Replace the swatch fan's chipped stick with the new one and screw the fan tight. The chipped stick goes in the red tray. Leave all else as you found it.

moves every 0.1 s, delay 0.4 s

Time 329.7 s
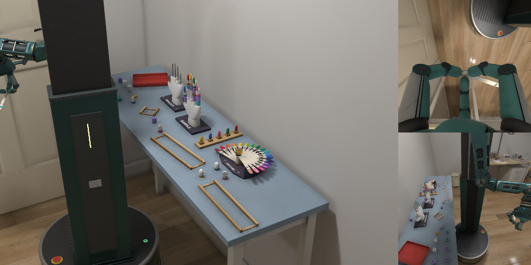C530 R299741753500600500499500400013t500485636i513508636m487507636e364682729

B517498424
B518498421
B519498420
B519498419
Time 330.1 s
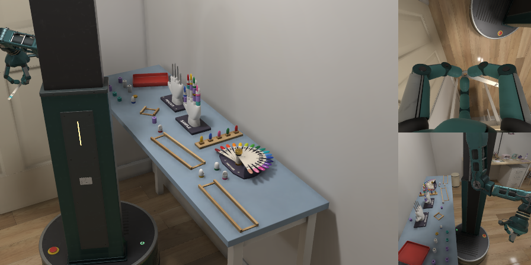C530 R308741776500600500480500402013t500485636i513508636m487507636e367682739

B519498418
B519498417
B519498417
B519498418
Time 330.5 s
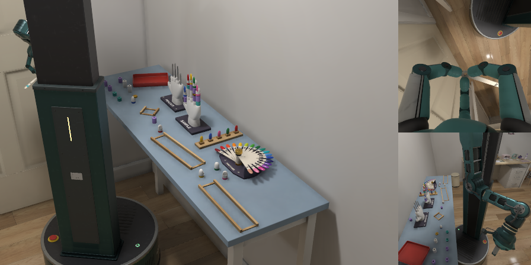C530 R324741801500600500456500410013t500485636i513508636m487507636e373682750

B519498418
B518498420
B518498422
B517498425
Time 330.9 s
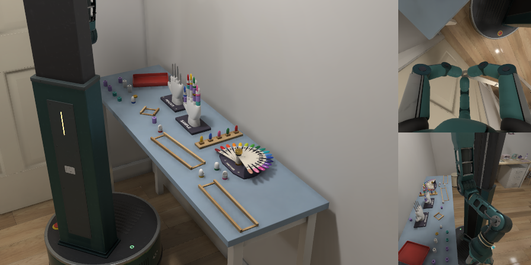C530 R344741819500600500438500422013t500485636i513508636m487507636e382682760

B517498428
B516498432
B514498436
B513498441
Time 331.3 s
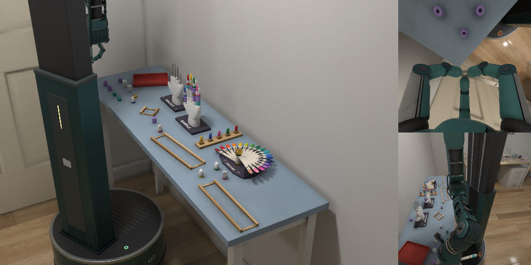C530 R374741834500600500419500442013t500485636i513508636m487507636e393682767

B512498446
B511498452
B510498457
B508499462
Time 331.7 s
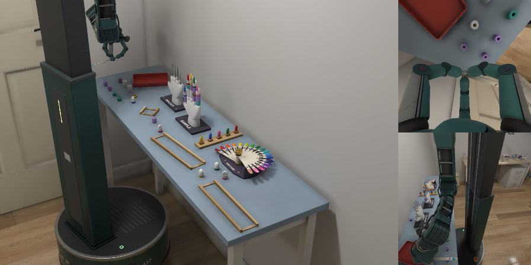C530 R398741841500600500408500460013t500485636i513508636m487507636e403682771

R499500500 B507499469
B505499475
B504499481
B502499488
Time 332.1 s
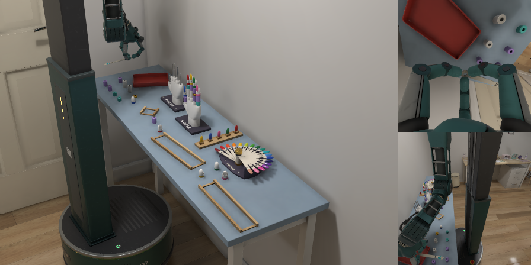C530 R416741842500600500404500473013t500485636i513508636m487507636e411682772

B501499494
hold
hold
hold
